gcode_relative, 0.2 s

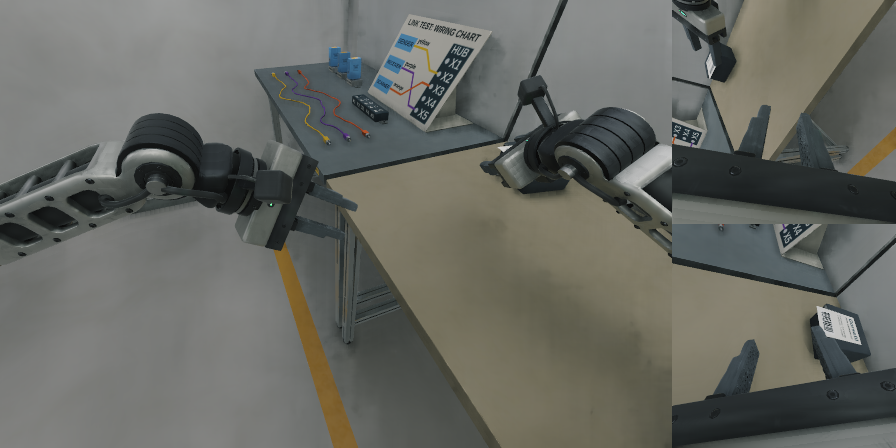R 623 -200 148, 86 6 -50, 39 -72 58, 60. L 406 58 145, 38 -73 -57, -55 31 -77, 31. Base. Head 10 42. Camera 122 14 393, 73 13 -67, 17 -98 0

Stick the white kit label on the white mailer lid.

T1 G91 G1 X35.9 Y-18.7 Z-9.1 A-7.9 B-1.3 C-6.6 S59.7
